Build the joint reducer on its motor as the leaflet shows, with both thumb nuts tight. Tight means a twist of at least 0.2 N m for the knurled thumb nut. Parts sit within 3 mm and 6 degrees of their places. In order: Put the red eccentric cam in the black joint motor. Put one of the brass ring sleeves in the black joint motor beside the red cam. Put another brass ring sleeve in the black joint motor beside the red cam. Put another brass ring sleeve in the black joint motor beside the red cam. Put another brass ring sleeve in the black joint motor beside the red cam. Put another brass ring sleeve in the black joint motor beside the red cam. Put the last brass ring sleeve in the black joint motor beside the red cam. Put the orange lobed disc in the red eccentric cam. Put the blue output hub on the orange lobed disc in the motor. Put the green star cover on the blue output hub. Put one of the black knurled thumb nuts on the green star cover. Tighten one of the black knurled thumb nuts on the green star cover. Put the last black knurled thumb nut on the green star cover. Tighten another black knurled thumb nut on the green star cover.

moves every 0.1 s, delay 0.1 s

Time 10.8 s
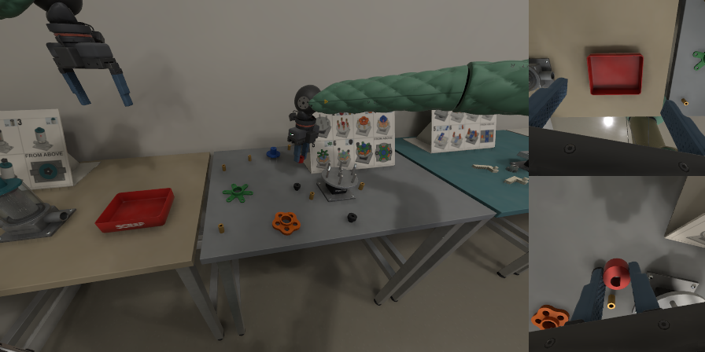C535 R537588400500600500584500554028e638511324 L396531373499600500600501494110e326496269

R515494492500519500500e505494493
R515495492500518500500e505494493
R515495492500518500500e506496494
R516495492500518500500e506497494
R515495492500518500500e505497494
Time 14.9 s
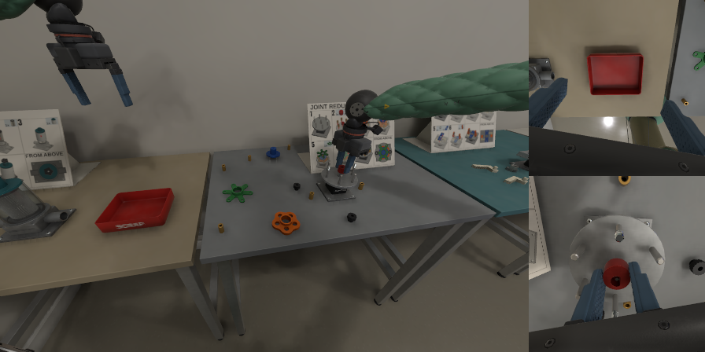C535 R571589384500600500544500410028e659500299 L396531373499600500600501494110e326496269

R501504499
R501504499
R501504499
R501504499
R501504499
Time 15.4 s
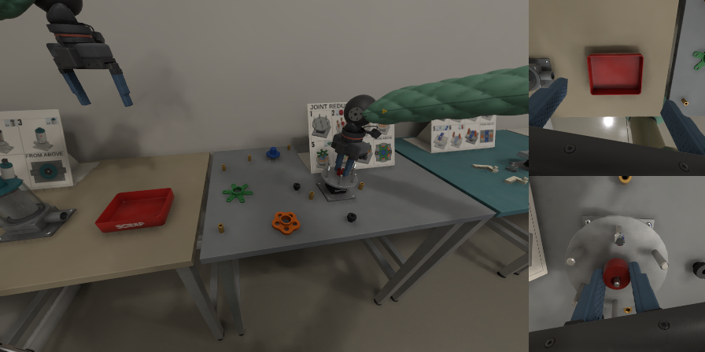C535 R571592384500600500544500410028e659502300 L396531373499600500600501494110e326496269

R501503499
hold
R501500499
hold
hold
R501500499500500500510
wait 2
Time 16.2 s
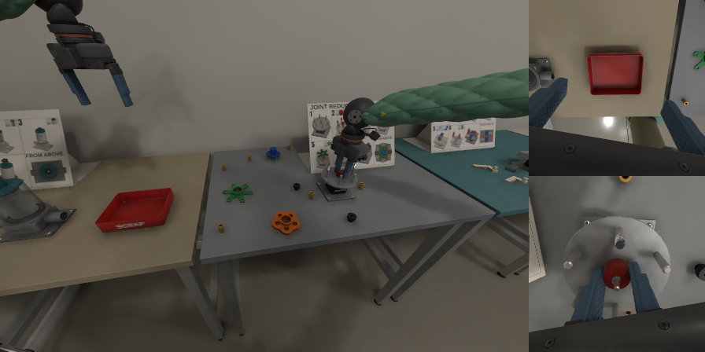C535 R571594385500600500544500410038e659502300 L396531373499600500600501494110e326496269

hold
R501495498
R501489498e496495502
R504482499501500500496
R511474500
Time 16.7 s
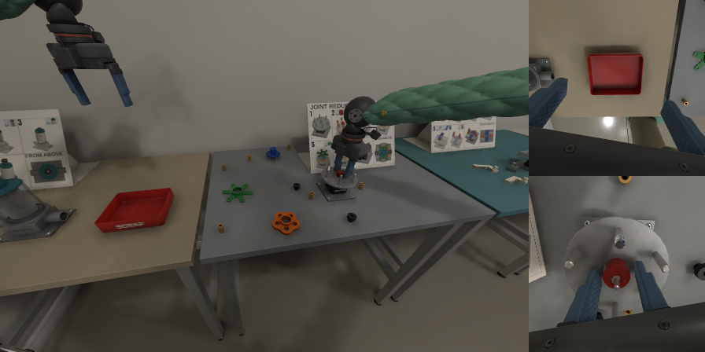C535 R571591384500600500544500410038e659500298 L396531373499600500600501494110e326496269

R523482502
R536504503
R542522504
R541527505e512519496
R533526503e508515498
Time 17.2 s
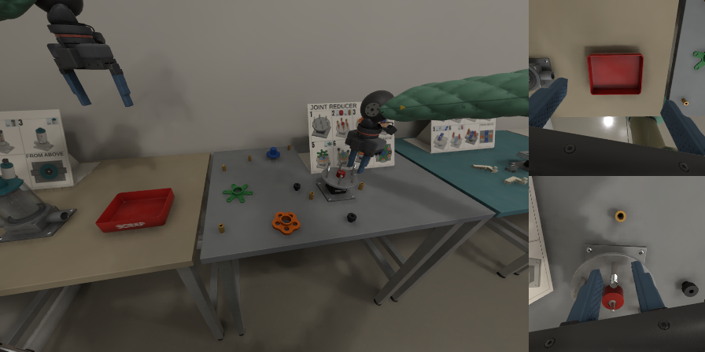C535 R588592387500600501544501410034e667506292 L396531373499600500600501494110e326496269

R522523501e507518502
R512519500e507523505
R506513499500500500500e504521507
R503508499e502515506
Re499508506
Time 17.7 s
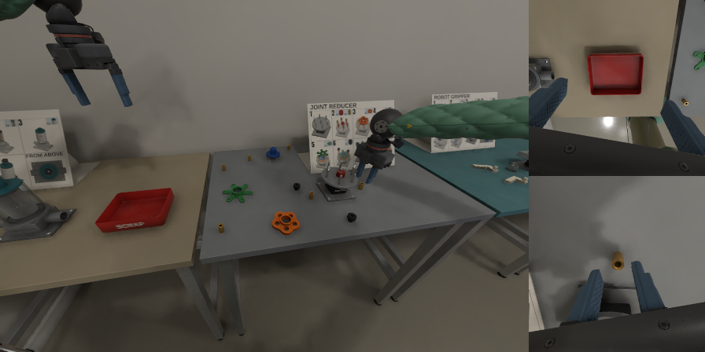C535 R596603388500600500544500410034e671515291 L396531373500600500600500494110e326497269

hold
hold
R500502498
R500507498
R501511498
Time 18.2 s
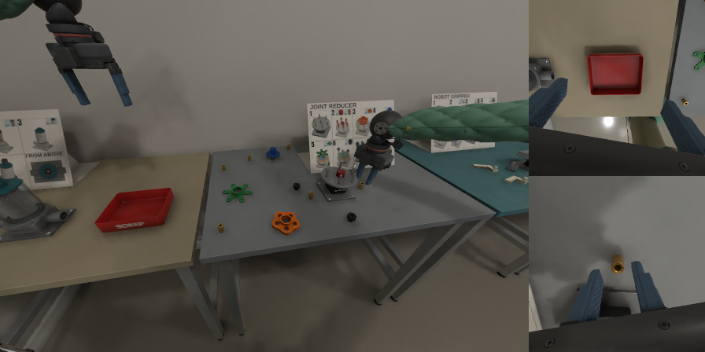C535 R596604388500600500544500410034e671516291 L396530373500600500600500494110e326496269

R501513498
R501511498
R500506499
hold
hold
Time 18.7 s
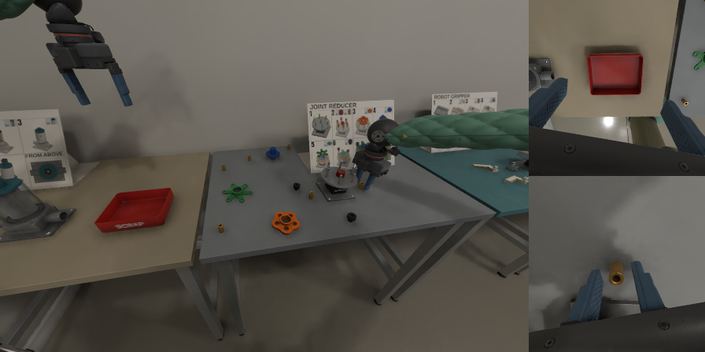C535 R596610388500600500544500410034e671518292 L396530373499600500600501494110e326496269

R501499499500500500466
hold
hold
hold
hold
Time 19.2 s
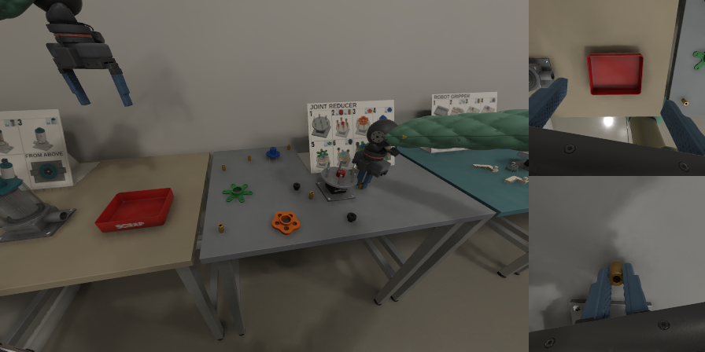C535 R596610388500600500544500410014e671518292 L396530373499600500600501494110e326496269

hold
R500493498
R500487498
R500476499
R499467500e495487500
R494459502e492484503
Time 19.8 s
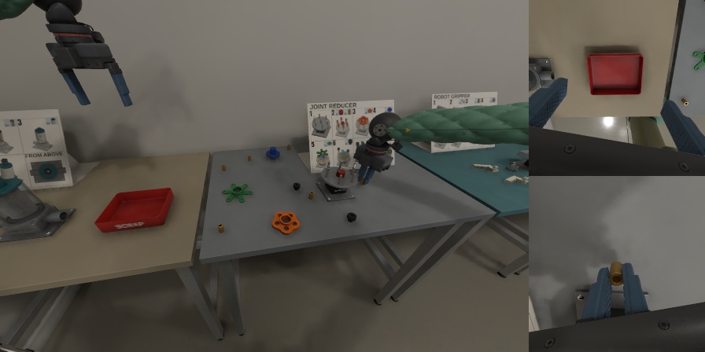C535 R595601388500600500544500410014e671514290 L396530373499600500600501494110e326496269

R487456504e488483508
R479459507e482482515
R472465510
R468470512
R468477512
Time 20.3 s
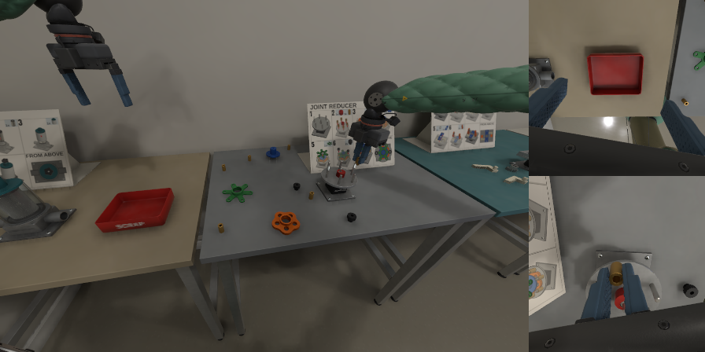C535 R583580393500600500544500410014e663504296 L396531373499600500600501494110e326496269

R475492508
R482503505
R492508502
R498507500
R501504499
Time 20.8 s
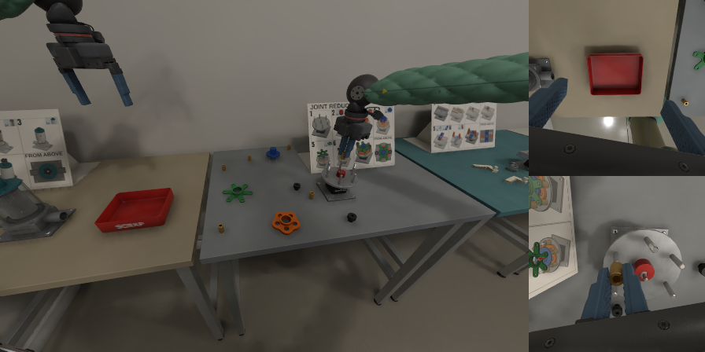C535 R574581396500600500544500410014e658503302 L396530373499600500600501494110e326496269

hold
hold
hold
hold
R500501499
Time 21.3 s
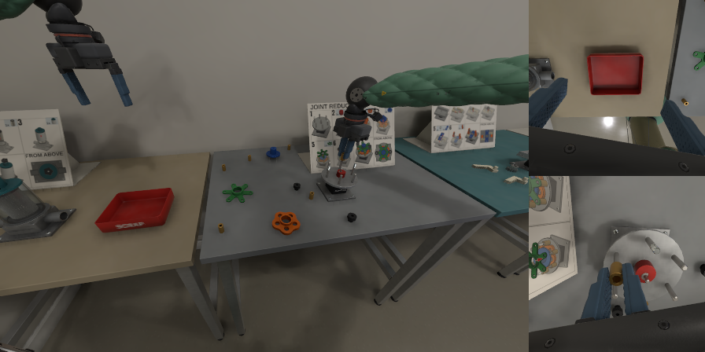C535 R574582396500600500544500410014e658504302 L396531373500600500600500494110e326496269

R500503499e495500506
R500503498
R500502498
R501503499
R501505499
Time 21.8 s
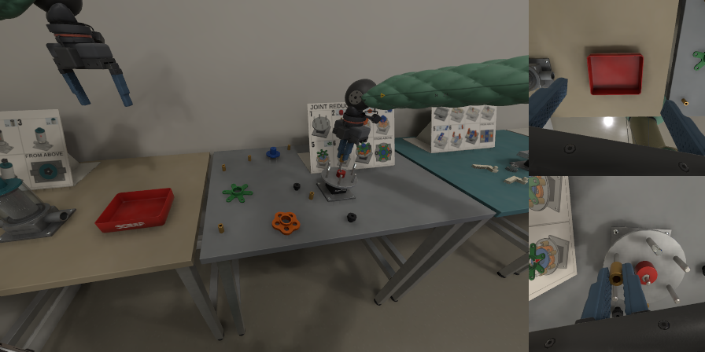C535 R574583396500600501544500410014e657503303 L396531373499600500600501494110e326496269

R500507499
R500506499
R500504498
R500503498
R500503499
